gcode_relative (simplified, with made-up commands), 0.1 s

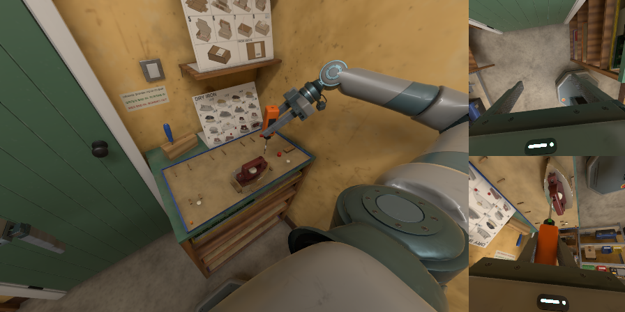R 465 -420 280, 35 62 -71, -87 49 0, 42. L 496 344 143, 0 0 -100, 0 -100 0, 128. Base. Head -34 44. Camera 121 -47 621, 59 -40 -70, -56 -83 0

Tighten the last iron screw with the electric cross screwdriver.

T1 G91 G1 X0.7 Y25.1 Z0.8 A0.0 B0.0 C0.0 S31.7
